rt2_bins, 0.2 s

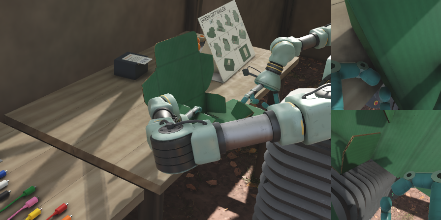R 364 -212 827, 10 48 -87, -17 -86 -49, 84, tips 0 -112 126, 17 10 108, -17 10 108. L 476 95 810, 1 -65 -76, 1 -76 65, 83, tips 0 110 127, 16 -9 108, -16 -11 108. Base. Camera -68 1107 1539, 46 -75 -48, -84 -55 5

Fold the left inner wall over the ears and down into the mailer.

0 133 130 117 128 128 128 105 128 128 128 128 128 128 128 128 128 128 128 128 128 128 128 109 128 128 128 128 128 128 128 128 128 128 128 128
